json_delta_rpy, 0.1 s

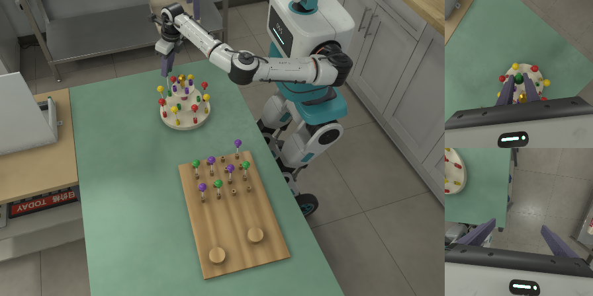R 370 -420 232, 0 0 -100, 0 -100 0, 128. L 560 -79 204, 18 -12 -98, -66 -75 -2, 25. Base. Camera 676 1048 1148, -18 -59 -79, -96 29 0

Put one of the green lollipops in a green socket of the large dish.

{"left": {"position": {"x": 0.4, "y": -0.3, "z": -1.6}, "grip": 0.15}}
